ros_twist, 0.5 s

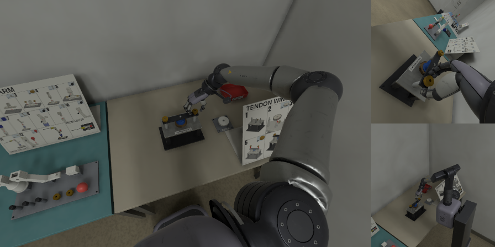R 492 -246 170, -1 0 -100, 21 98 -1, 38, tips 13 14 104, 19 64 106, 5 65 105, -8 34 55. Base. Head -24 57. Camera 114 -31 742, 49 -22 -84, -41 -91 0

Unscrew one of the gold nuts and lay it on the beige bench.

twist: {linear: {x: 0.000, y: 0.001, z: -0.001}, angular: {x: -0.01, y: 0.01, z: -0.08}}
gripper: {position: 0.035}
thumb: {thumb_x: 0.000, thumb_y: 0.008, thumb_z: 0.000}
index: {index_x: 0.000, index_y: -0.010, index_z: -0.001}
middle: {middle_x: 0.001, middle_y: -0.007, middle_z: -0.001}
ring: {ring_x: 0.000, ring_y: 0.000, ring_z: 0.000}
cmd_vel: {linear: {x: 0.000, y: 0.000}, angular: {z: 0.000}}
head: {pan: 0.00, tilt: 0.00}
